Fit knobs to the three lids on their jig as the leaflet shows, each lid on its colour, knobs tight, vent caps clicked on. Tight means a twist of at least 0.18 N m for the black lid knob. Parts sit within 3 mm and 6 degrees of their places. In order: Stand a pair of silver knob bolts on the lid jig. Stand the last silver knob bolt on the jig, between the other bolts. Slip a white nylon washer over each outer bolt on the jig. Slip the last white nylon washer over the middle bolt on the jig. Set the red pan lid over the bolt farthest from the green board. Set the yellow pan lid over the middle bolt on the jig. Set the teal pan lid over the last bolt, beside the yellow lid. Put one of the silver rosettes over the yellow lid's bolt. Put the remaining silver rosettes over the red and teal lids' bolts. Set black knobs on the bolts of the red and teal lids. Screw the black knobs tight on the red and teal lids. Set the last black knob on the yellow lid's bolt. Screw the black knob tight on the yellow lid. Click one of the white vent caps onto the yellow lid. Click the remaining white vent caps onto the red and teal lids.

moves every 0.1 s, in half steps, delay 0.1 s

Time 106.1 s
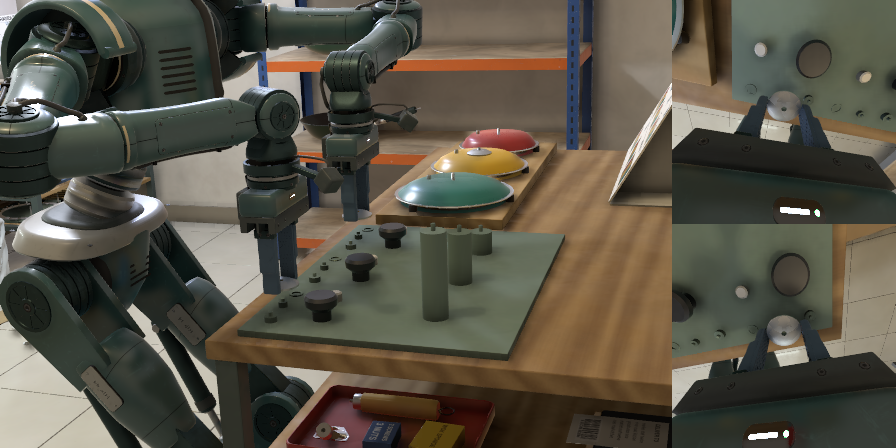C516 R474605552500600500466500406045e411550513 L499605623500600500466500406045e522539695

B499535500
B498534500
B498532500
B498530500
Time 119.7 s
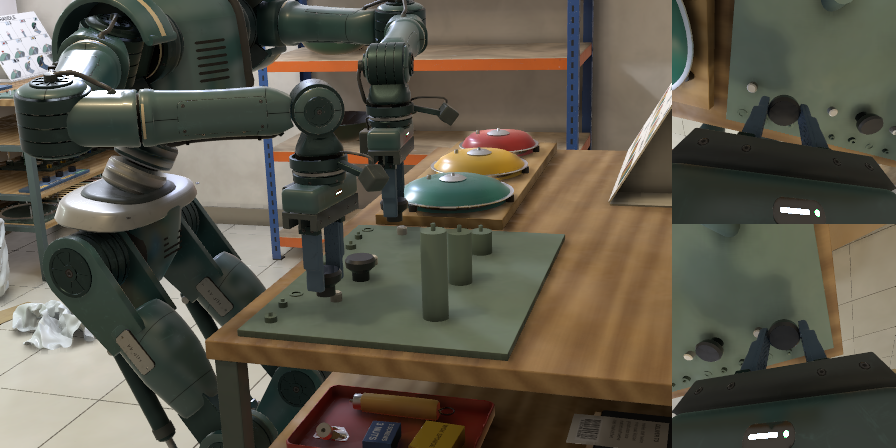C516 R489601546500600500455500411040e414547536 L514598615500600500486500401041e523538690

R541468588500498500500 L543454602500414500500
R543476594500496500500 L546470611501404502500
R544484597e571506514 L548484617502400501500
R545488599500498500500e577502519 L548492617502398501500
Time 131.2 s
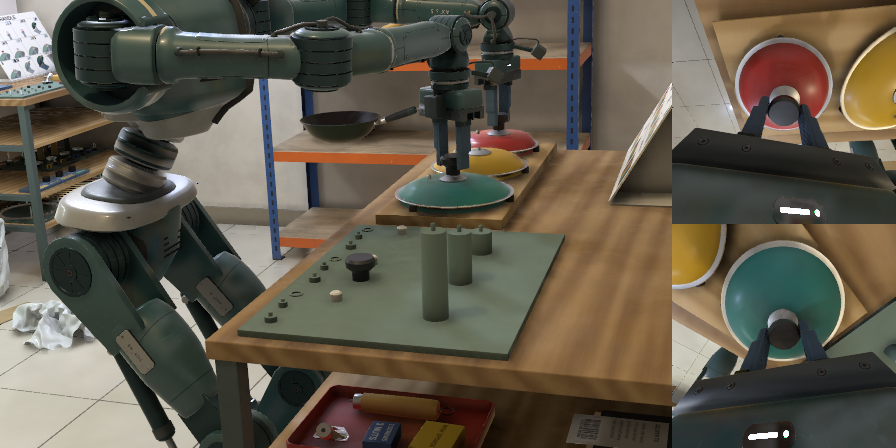C516 R539596662500600500548500412040e489542607 L573598755500600500432500427041e502537779

R500502500502616499500 L500502500500608500492
R502502501502620499492 L500502500500612500500
R502502501499622498500e499510504 L500502500500614500500
R501502502499620498500 L500502500501612498500
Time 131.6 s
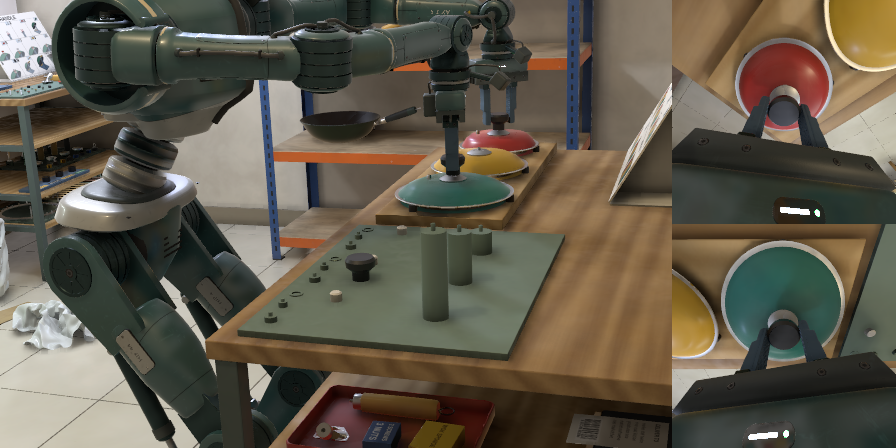C516 R539596662499600500466500406040e488543607 L573598755500600500400500498040e502537779

R500502500501618498500 L500502500501610498500
R500502500501618498500 L500502500500612500500e501496502
R502502501501620498500 L500502500500614500500
R502502501501620498500 L500502500500612500500
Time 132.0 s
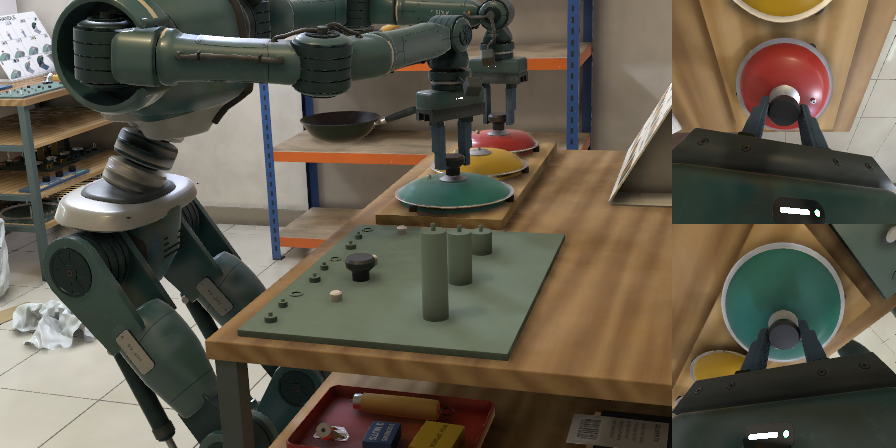C516 R539597662500600500406499467040e488544607 L573598754500600500431500572040e502537779

R502502501501620498500 L500502500502610499500
R502502499501622498500 L500502500502612499500
R502502499501620498500 L501502502499614498500
R502502499499620498500e499514502 L501502502500614500500e499494502
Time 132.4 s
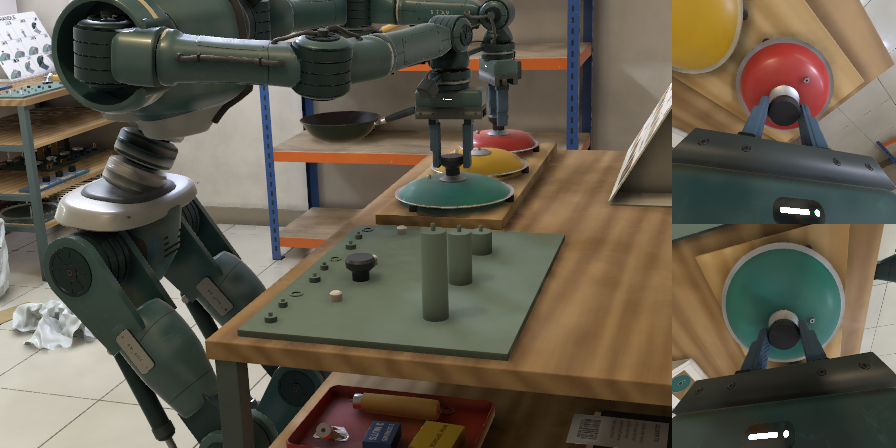C516 R539597663499600500415499552040e488545607 L573598754500600500506500600040e502537779

R502502499499620498500 L501502502500612500500
R502504499499620498500 L501502502502612499500
R501504498499622498500 L501502502501614498500
R501504498499620498500 L500502500499612498500
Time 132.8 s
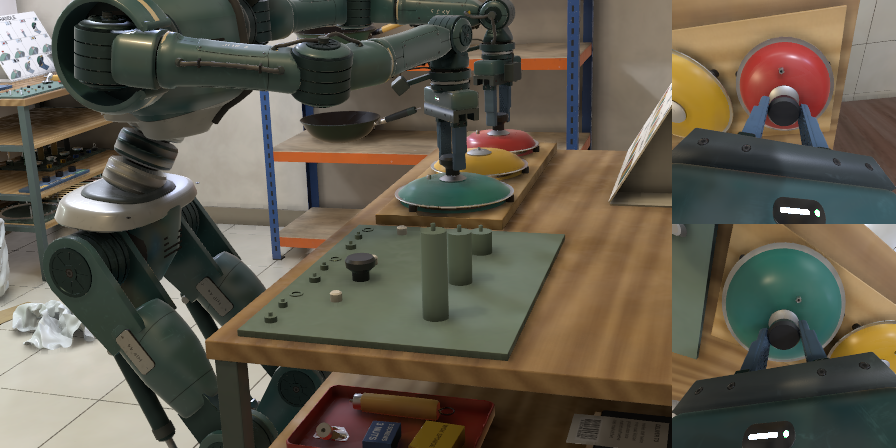C516 R539597663500600500486500599040e488548608 L572598754500600500578500563040e502537779

R501504498500622500500 L502502499500612500500
R501504498500620500500 L502502499502612499500
R499504498500620500500 L502502499502612499500
R499504498500620500500e498520507 L502502499499612498500e500496500
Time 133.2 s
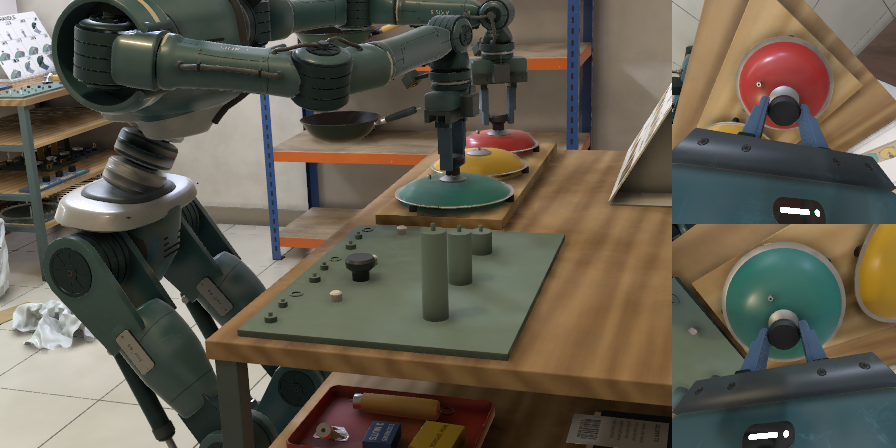C516 R539597663500600501568499573040e488550608 L572598755500600500599500485040e502537779

R499504498500620500500 L502502499499612498500
R500504500500620500500 L502502499499612498500
R500504500500618500500 L502502499500612500500
R500504500501612502500 L502502499500612500500
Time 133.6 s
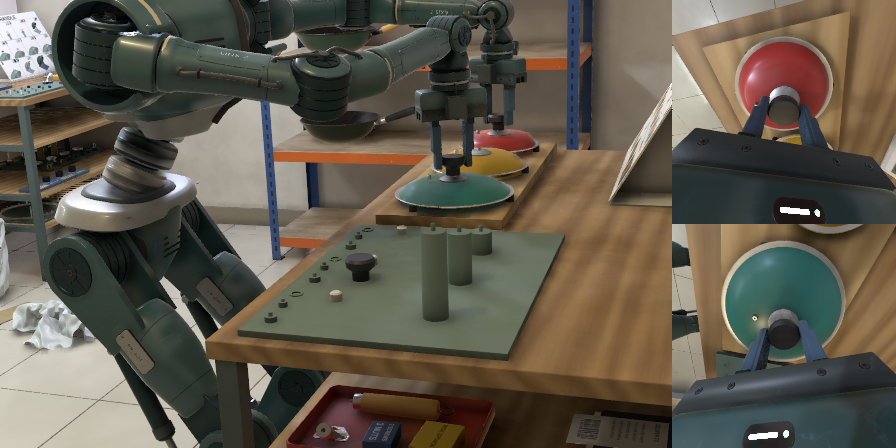C516 R539597662501600500600499493040e487553609 L572598755500600500556500417040e502537779

R500504500501572502500 L502504499499612498500
R498504501500526500500 L500504500499604498500
L499502498500568500500
hold
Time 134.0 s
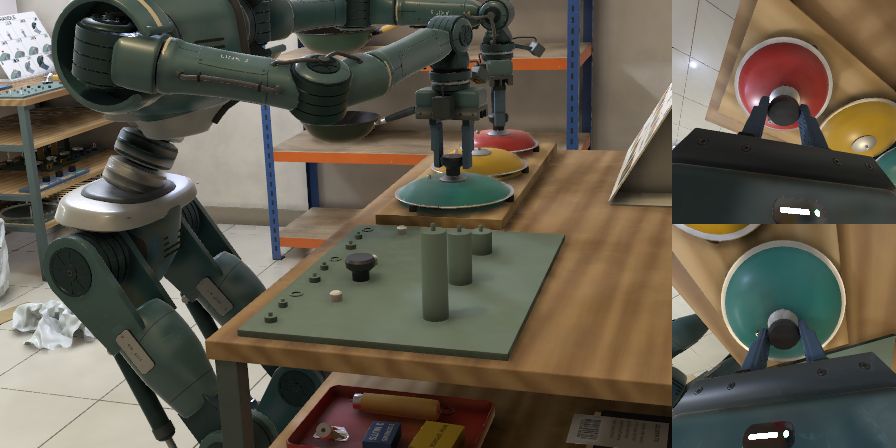C516 R539597662501600500588499452040e487554609 L573598755500600500482500402040e502538779

L499502498500504500500
hold
hold
R500500500500500500500
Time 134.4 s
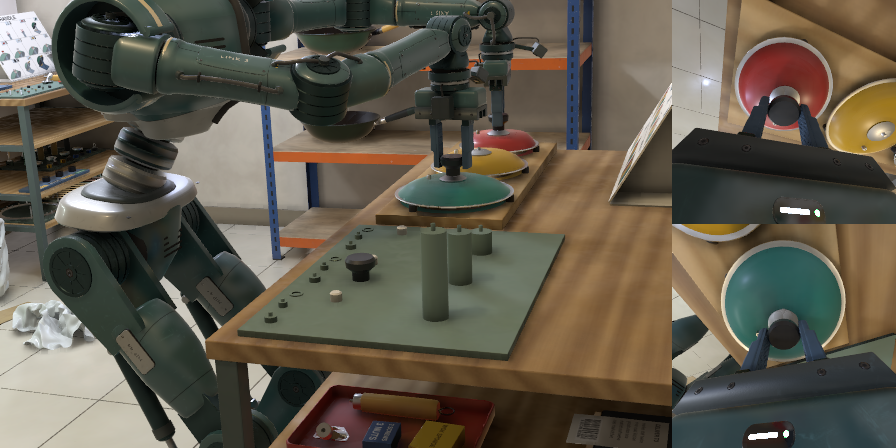C516 R539597662501600500587499451040e487554609 L573598755500600500477500403040e502538779

hold
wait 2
R500502500501484502510 L500502500498486501510
R500504500501466502500 L500502500498466501500
R500504500499432502500 L500504500499434502500
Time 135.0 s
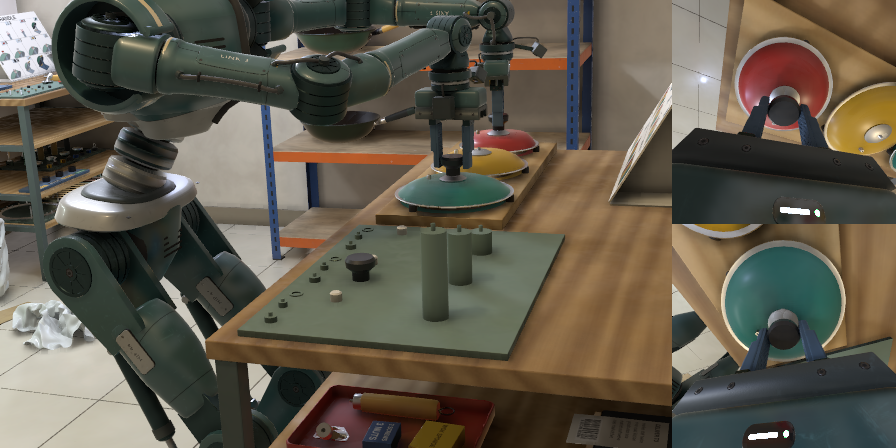C516 R539597662500600500593500462050e487554609 L573598755500600500488500401049e502538779

R500500500498398501500 L500500500501404502500
R501498502500382500500 L499500498500390500500
R500498500501380502500 L499498498500390500500
R500498500499380502500 L500498500498388501500
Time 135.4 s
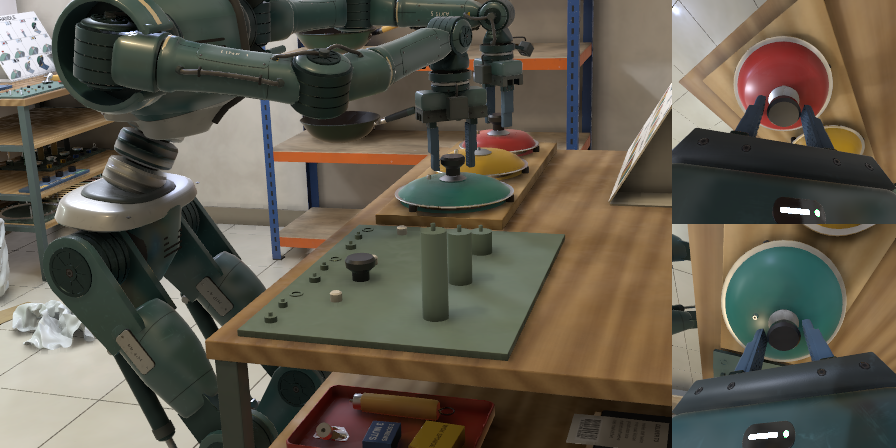C516 R539597662500600500591500541050e488550608 L572598754500600500559500420050e502538779

R500498500500380500500 L501498502498388501500
R500500500500378500500 L501500502501386502500
R499500498500380500500 L500500500501386502500e502494499
R500500500498380501500e499496498 L501500498500388500500
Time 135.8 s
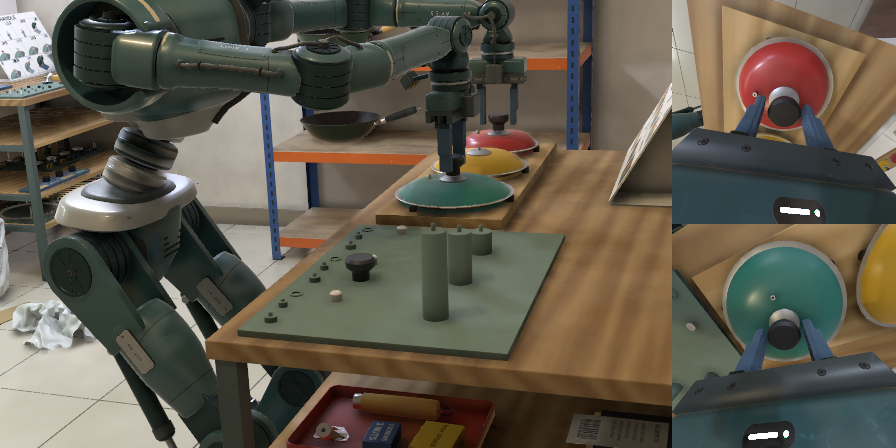C516 R539597662500600500526500597050e488548607 L573598755500600500599500490050e502538779

R500500500498380501500 L500500500500388500500
R501500502499380502500 L498502501500388500500
R500498500501380502500 L500500500498388501500
R500500500501380502500 L500498500498388501500
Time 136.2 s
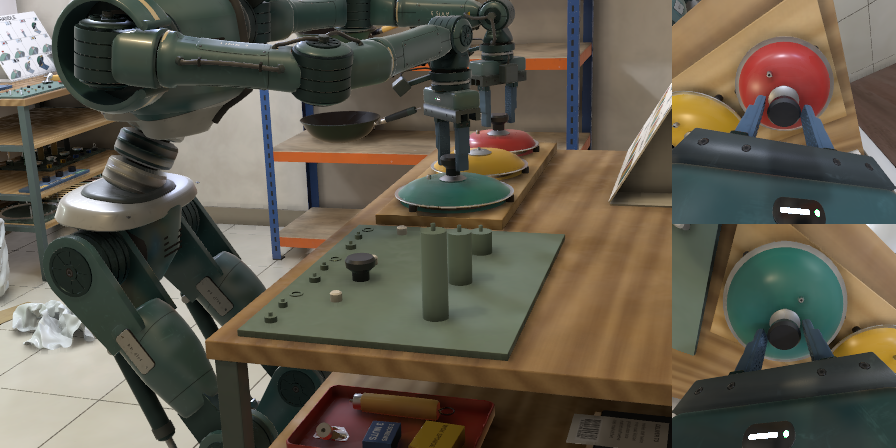C516 R539597662500600500441500581050e488546607 L573598754500600500575500567050e502538779

R500500500500380500500 L500500500501388502500
R500500500500380500500 L500502500501390502500e502496499
R500500500498380501500 L500500500500388500500
R500500500498382501500 L500500500500388500500
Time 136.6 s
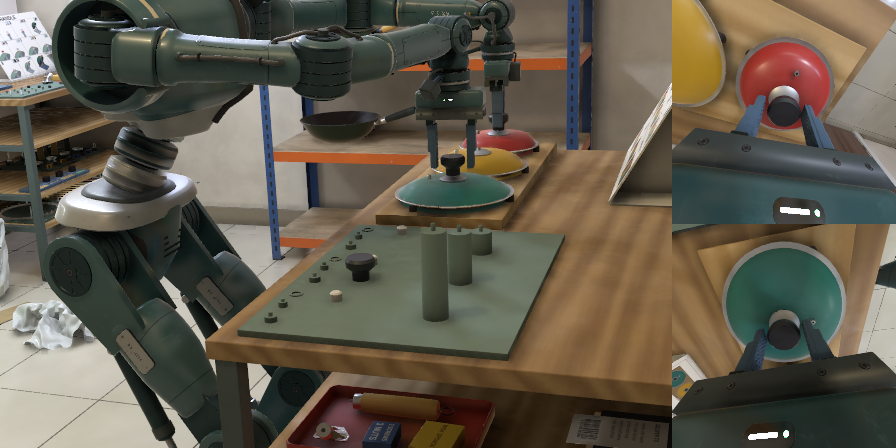C516 R539597662500600500400500506050e488544607 L573598755500600500502500600050e502538779

R500500500499380502500e501500504 L500500500500388500500
R500500500501380502500 L500500500500388500500
R500500500501380502500 L500500500498388501500
R500500500498380501500 L500500500499388502500e502494499
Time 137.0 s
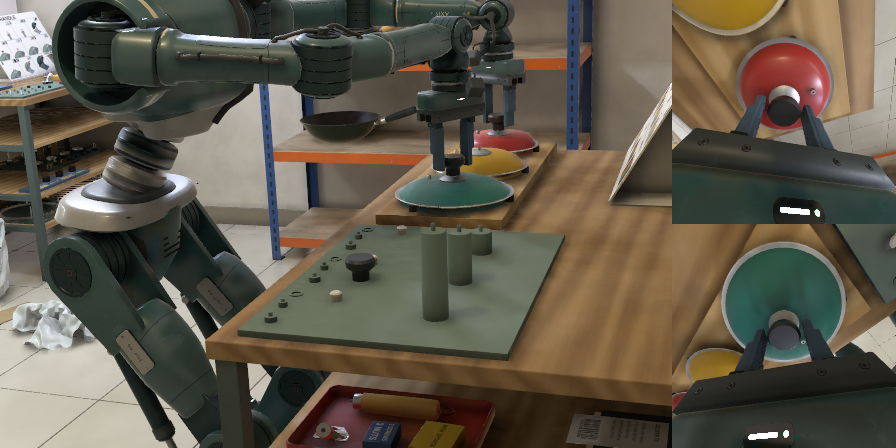C516 R539597662500600500433500426050e488544607 L573598754500600500427500569050e502539779

R500500500498380501500 L501500502501388502500
R500500500500380500500 L500500500500388500500
R500500500501382502500 L499502498500388500500
R500500500499380502500 L500500500498388501500
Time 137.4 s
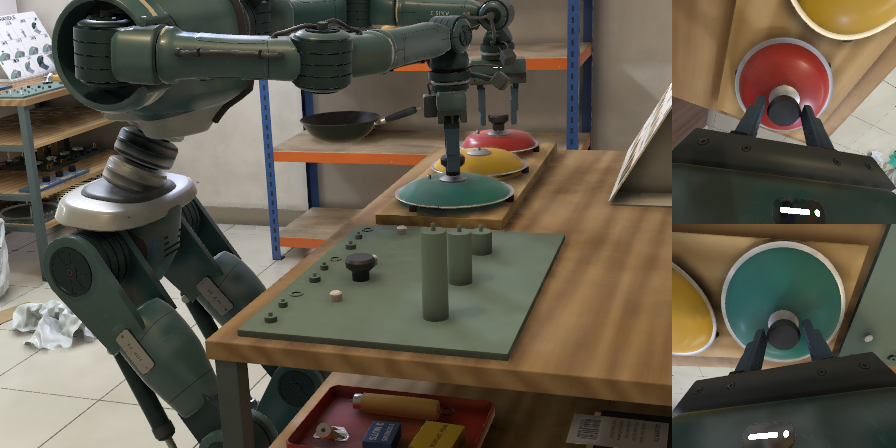C516 R539597662500600500515500401050e489542606 L573598755500600500400500492050e502538779

R502500499498388501500 L500500500499388502500
R500500500500428500500 L501500502499388502500
R500500500500474500500 L500500500500396500500
L500500500500434500500
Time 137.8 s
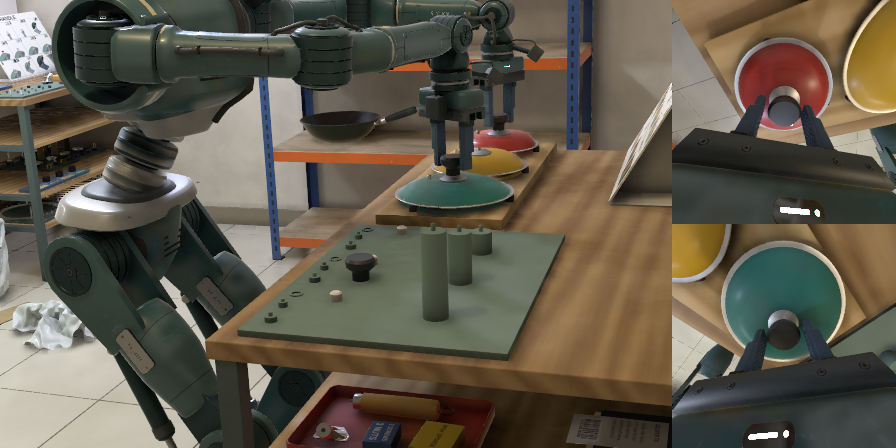C516 R539597662500600500564500423050e489541607 L573598755500600500437500423050e502539779

hold
L500500500500496500500
hold
hold
R500502500500514500483 L500500500500514500483e504494499
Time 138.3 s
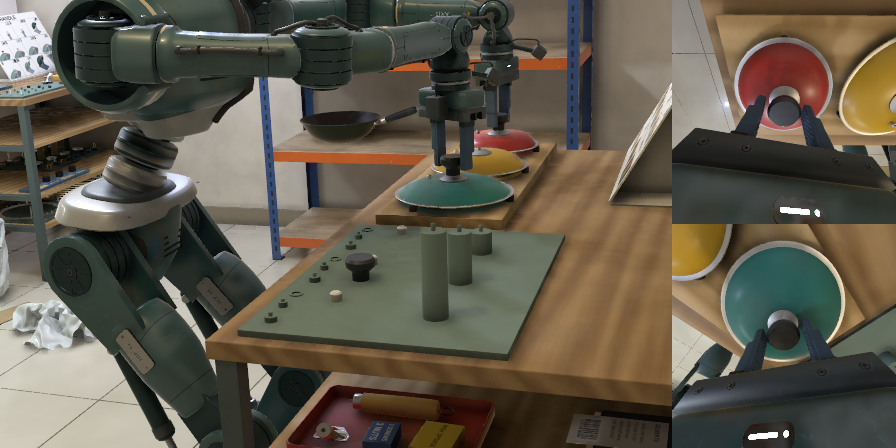C516 R539597662500600500563500423050e489541607 L573598755500600500446500416050e502539779

R500502500500532500500e501506502 L500502500500534500500
R500502500500568500500 L502502499500566500500
R500502500502602499500 L500502500500596500500e502494501
R500502500501618498500 L500502500500610500500
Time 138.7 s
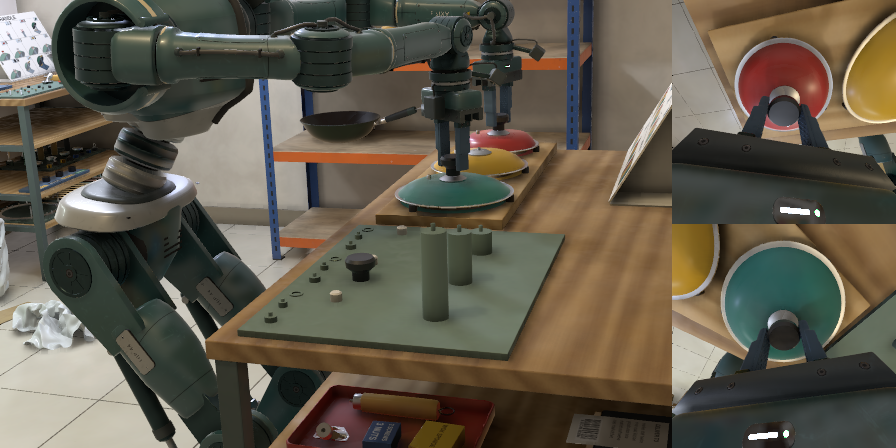C516 R539597662500600500532500405040e489542607 L573598755500600500420500440040e502538779

R500502500501620498492 L500502500502612499492
R500502500502620499500 L500502500502612499500
R500502500502622499500 L500502500499614498500
R501502502502620499500e498514501 L500502500499612498500
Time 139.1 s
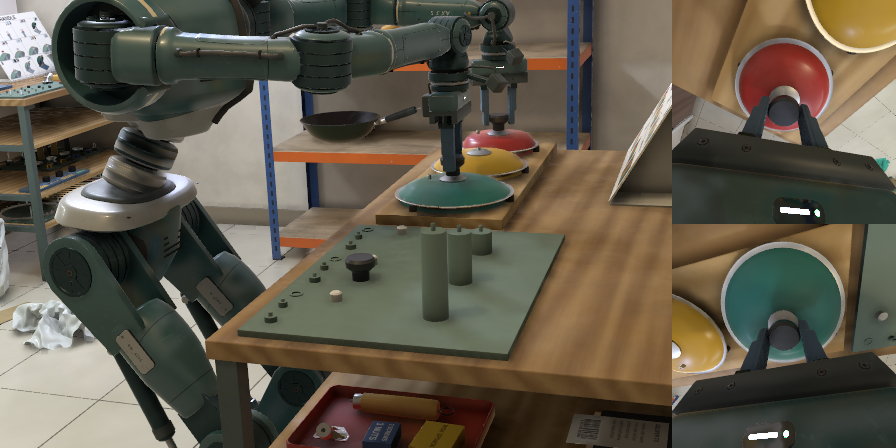C516 R539597662500600500447500415040e488543607 L573598754500600500402500518040e502538779

R501502502500622500500 L500502500500614500500
R502502501501620498500 L500502500502612499500
R502502501501620498500 L500502500500614500500
R502502499501618498500 L500502500499612498500
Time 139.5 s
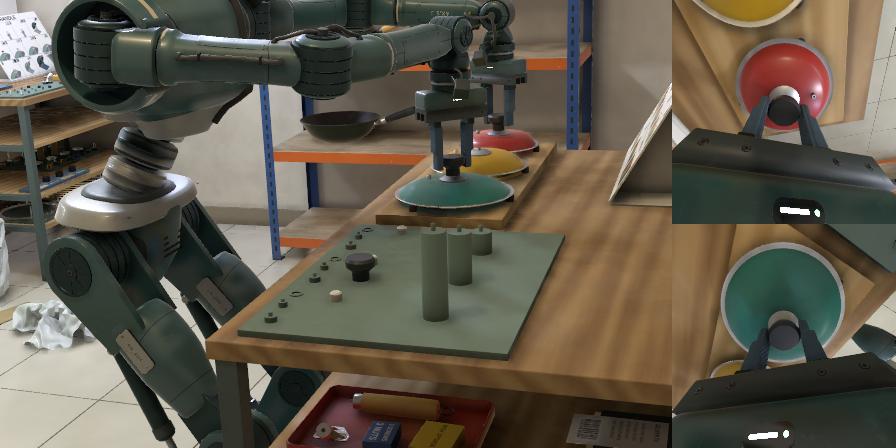C516 R539597662500600500401500488040e488545607 L573598754500600500447500585040e502538779

R502502499501620498500 L500502500500612500500
R502502499499622498500 L500502500500612500500
R502502499499620498500 L500502500500612500500e501492502
R502502499499622498500 L500502500499614498500
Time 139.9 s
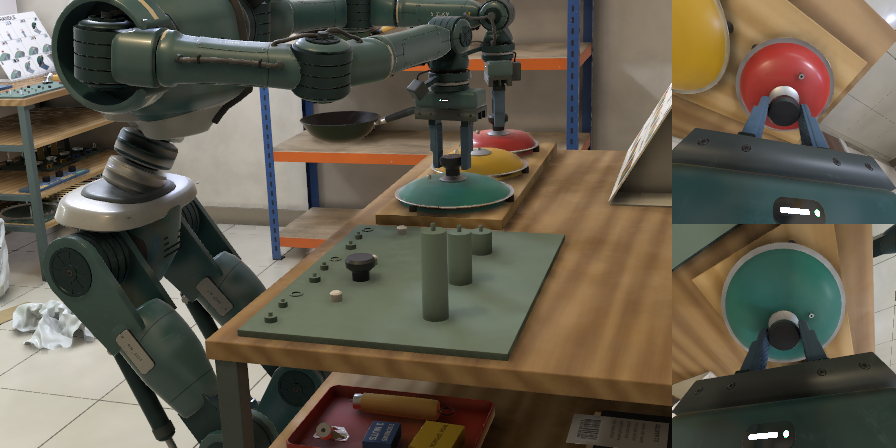C516 R539597663499600500428499569040e488546607 L573598754500600500527500596040e502538779

R502502499499622498500 L500502500499614498500
R502502499499620498500e499512504 L500502500500610500500
R501502498499620498500 L500502500500612500500
R501502498499620498500 L502502499500612500500
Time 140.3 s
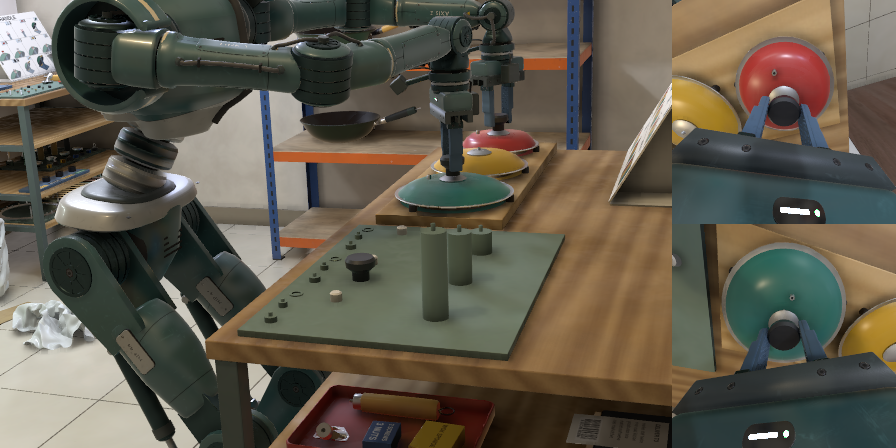C516 R539597663500600500509500600040e488548608 L572598755500600500589500545040e502538779

R501502498500620500500 L500502500499614498500
R501502498500620500500 L500502500499612498500
R499502498500620500500 L500502500499612498500
R499502498500620500500e498518507 L502502499502612499500
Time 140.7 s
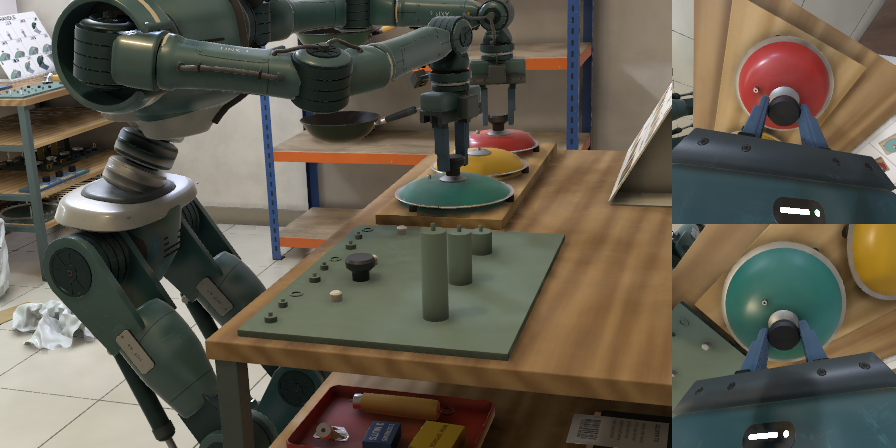C516 R539597663500600501583499556040e488550608 L572598755500600500593500464040e502538779

R499502498500620500500 L502502499502612499500
R499502498500620500500 L502504499500612500500
R498504501500612500500 L500504500500612500500
R498504501501572502500 L500504500499612498500e501496502
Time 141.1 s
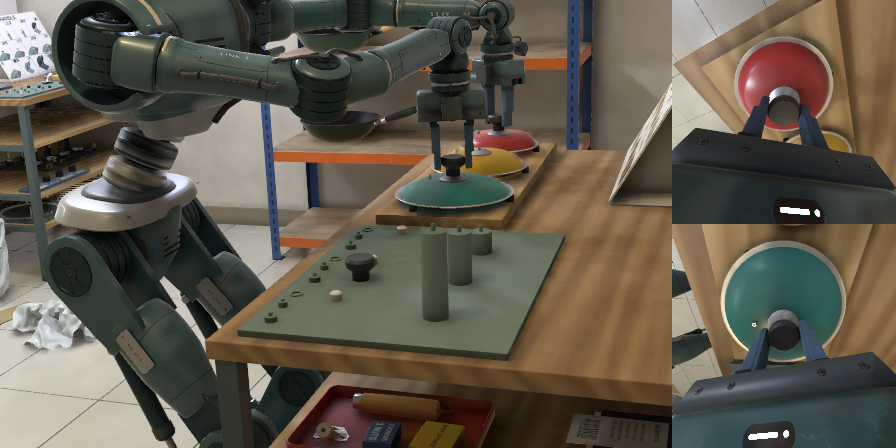C516 R539597662501600500596499471040e487553609 L573598755500600500536500407040e502539779

R498502501501526502500 L500504500499604498500
L500502500500566500500
L500502500500526500500
hold
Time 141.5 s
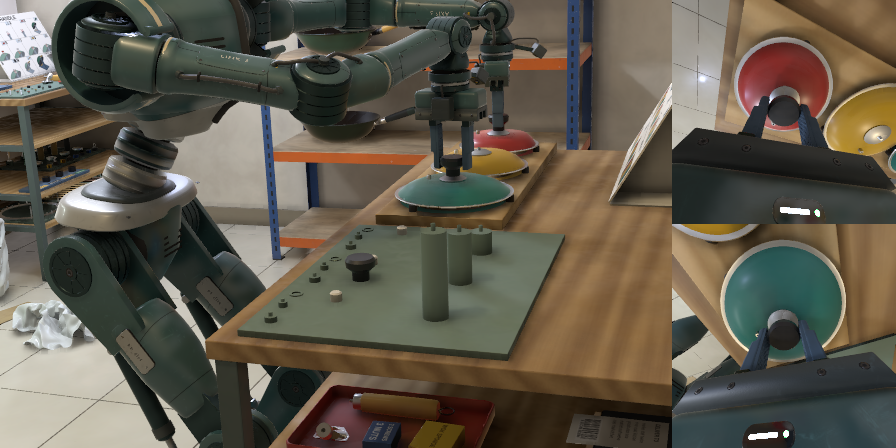C516 R539597662501600500588500452040e487554609 L573598755500600500477500403040e502538779

hold
R500502500501484502510 L500502500500486500510
R500502500499466502500 L500502500501466502500
R500502500498432501500 L500502500501434502500
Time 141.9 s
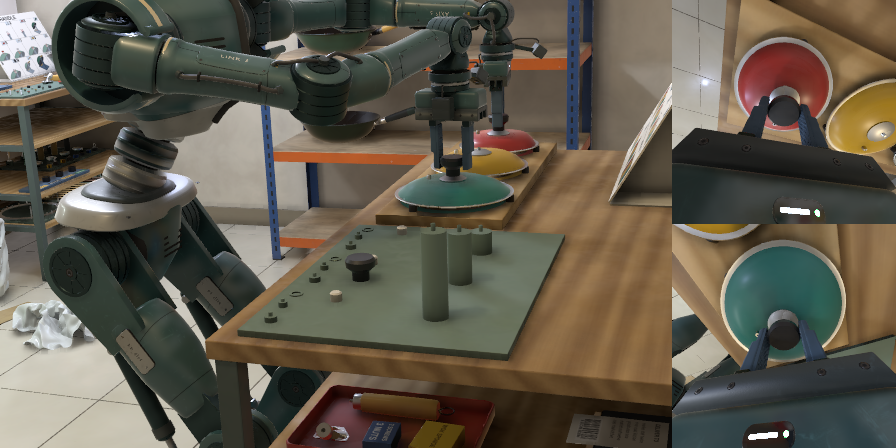C516 R539597662500600500591500459048e487553609 L572598755500600500483500401044e502538779

R499500502500398500500 L501500498500404500500
R500498500501382502500 L499500498500390500500
R500498500501380502500 L500500500498388501500
R500498500500380500500 L501498502498388501500e502494501
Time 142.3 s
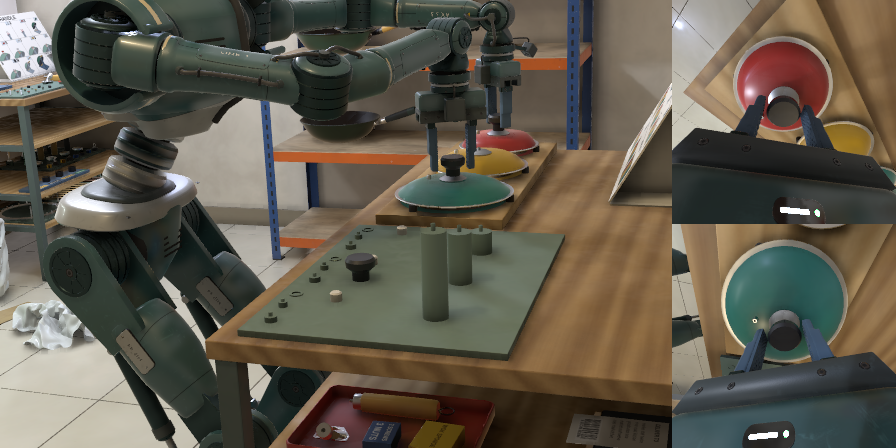C516 R539597662500600500595500530050e488550608 L573599754500600500550500413050e502539779

R500498500498380501500 L501498502500386500500
R500498500498380501500 L500498500500388500500
R501500502501380502500 L500500500498388501500
R500500500501380502500 L500500500499388502500
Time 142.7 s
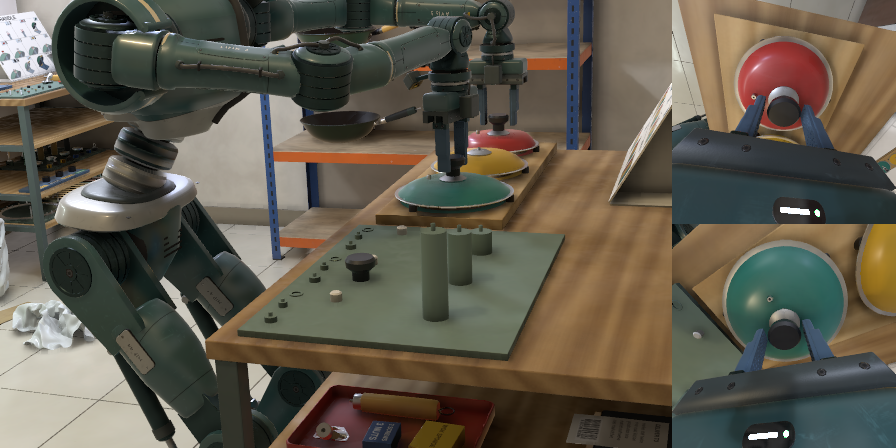C516 R539597662500600500537500593050e488548608 L573598755500600500598500479050e502538779

R500500500500380500500e502498499 L500500500501388502500
R500500500500382500500 L499500498500390500500
R500500500498380501500 L499500498500388500500
R502500499498380501500 L500500500500388500500e499494502
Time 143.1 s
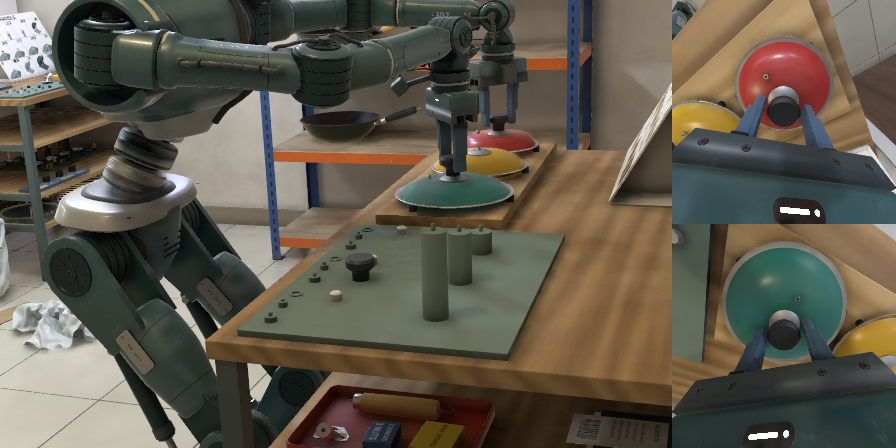C516 R539597662500600500451500587050e488547607 L573598754500600500581500558050e502539779

R500500500501380502500 L500500500500388500500
R500500500501380502500 L500500500498388501500
R500500500500380500500 L500500500499388502500
R500500500498380501500 L501500502501388502500
